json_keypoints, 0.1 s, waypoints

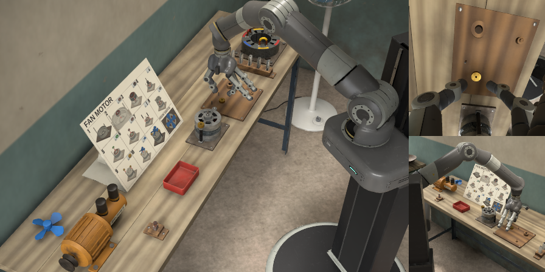R 225 -641 75, -2 2 -100, -70 71 2, 37, tips 0 -31 176, 30 124 157, 0 29 178, -30 125 157. Base. Camera 1038 910 1442, -31 -66 -68, -90 43 -1
{"arm": {"points": [227.5, -642.9, 195.0, 245.4, -661.2, 74.3, 205.3, -620.4, 75.7], "thumb": [0.0, -31.2, 175.5], "index": [30.3, 124.3, 157.0], "middle": [0.0, 29.4, 178.2], "ring": [-30.3, 124.9, 156.9]}, "base": [0.0, 0.0, 0.000]}

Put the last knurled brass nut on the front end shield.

{"arm": {"points": [227.6, -642.7, 172.8, 245.4, -660.9, 52.1, 205.5, -620.4, 53.5], "thumb": [0.0, -31.3, 175.4], "index": [30.3, 123.7, 157.4], "middle": [0.0, 29.5, 178.2], "ring": [-30.3, 123.7, 157.7]}, "base": [-0.5, 0.0, 0.000]}
